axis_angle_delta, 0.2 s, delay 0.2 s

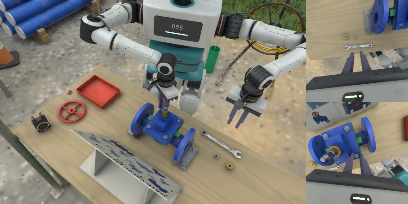R 391 7 174, 0 1 -100, -75 -66 -1, 23. L 419 307 213, 0 0 -100, -37 -93 0, 23. Base. Camera 991 87 962, -61 -13 -78, -24 97 3

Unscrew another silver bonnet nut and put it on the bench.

right position: 0.1 0.1 -0.6; rotation: 0.00 0.01 -1.00 9.2; gripper: 0.0
left position: 0.0 0.0 0.0
base: 0.0 0.0 0.0
